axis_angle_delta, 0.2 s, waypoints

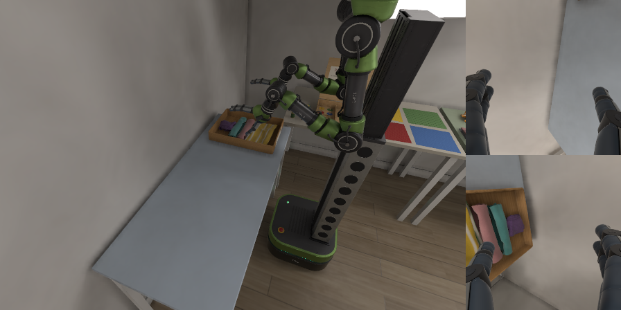R 462 -122 1171, 85 0 -52, 52 0 85, 126, tips 0 -75 146, 12 74 147, -12 74 147. L 463 198 1169, 85 -1 -53, -53 0 -85, 126, tips 0 75 145, 12 -74 147, -12 -74 147. Base. Camera 168 1074 1760, 27 -70 -66, -93 -36 0

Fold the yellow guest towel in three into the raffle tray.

right position: 0.0 2.0 0.1; rotation: 0.32 -0.80 0.51 0.7; thumb: 0.0 0.0 0.0; index: 0.0 0.0 -0.1; middle: 0.0 0.0 -0.1
left position: 0.0 2.0 0.1; rotation: 0.27 -0.77 0.59 0.8; thumb: 0.0 0.0 0.0; index: 0.0 0.0 0.0; middle: 0.0 0.0 0.0
base: 0.0 0.0 0.0
